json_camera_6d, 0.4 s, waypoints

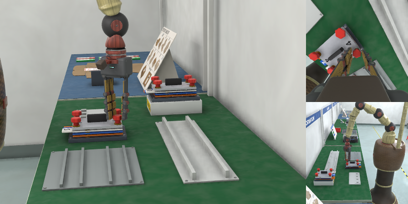R -112 34 1623, 1 98 21, 89 9 -46, 36. Base. Camera 1277, -2 -97 -22
{"arm": {"position": [-0.112, 0.034, 1.623], "rotation": [0.464, -0.194, 0.864, 0.886, 0.085, -0.456], "gripper": 0.036}, "base": [0.000, 0.000, 0.000]}

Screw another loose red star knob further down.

{"arm": {"position": [-0.112, 0.035, 1.623], "rotation": [0.468, -0.193, 0.862, 0.883, 0.086, -0.461], "gripper": 0.019}, "base": [0.000, 0.000, 0.000]}
